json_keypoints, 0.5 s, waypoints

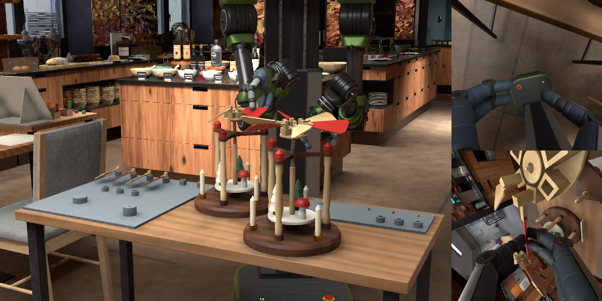R 705 -192 299, 74 -31 -60, -41 50 -76, 0, tips 0 -8 145, 12 5 146, -12 6 146. L 382 40 109, 14 -9 -99, -29 -96 4, 40, tips 0 29 129, 12 -28 131, -12 -28 130. Base. Camera 2404 -277 539, -98 0 -21, 0 100 -1
{"right": {"points": [617.2, -154.0, 371.2, 709.6, -196.6, 306.9, 701.4, -186.5, 291.6], "thumb": [0.0, -8.0, 144.5], "index": [11.5, 5.4, 146.3], "middle": [-11.5, 6.0, 145.9]}, "left": {"points": [366.1, 50.2, 227.5, 373.7, 11.1, 110.4, 391.2, 68.2, 107.8], "thumb": [0.0, 29.1, 129.3], "index": [11.5, -27.6, 130.7], "middle": [-11.5, -27.9, 130.5]}, "base": [0.0, 0.0, 0.000]}

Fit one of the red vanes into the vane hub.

{"right": {"points": [635.3, -151.3, 370.3, 717.4, -211.5, 305.9, 711.4, -200.0, 290.6], "thumb": [0.0, 8.2, 136.5], "index": [11.5, -8.8, 139.5], "middle": [-11.5, -8.0, 139.0]}, "left": {"points": [366.1, 50.2, 227.5, 373.7, 11.0, 110.4, 391.3, 68.3, 107.7], "thumb": [0.0, 28.7, 129.2], "index": [11.5, -27.6, 130.6], "middle": [-11.5, -28.0, 130.4]}}
